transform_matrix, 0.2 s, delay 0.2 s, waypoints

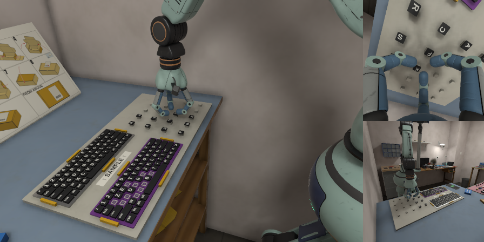R 459 -134 38, 0 1 -100, 100 1 0, 26, tips 0 -21 132, 18 10 133, -18 11 132. Base. Camera 180 513 435, 31 -80 -52, -94 -35 -2
matrix: -0.006 1.000 0.004 0.459 1.000 0.006 0.012 -0.134 0.011 0.004 -1.000 0.038; gripper: 0.026; thumb: 0.000 -0.021 0.132; index: 0.018 0.010 0.133; middle: -0.018 0.011 0.132
base: 0.000 0.000 0.000

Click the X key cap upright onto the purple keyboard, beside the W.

matrix: -0.005 1.000 0.005 0.461 1.000 0.005 0.004 -0.163 0.004 0.005 -1.000 0.020; gripper: 0.027; middle: -0.018 0.010 0.132
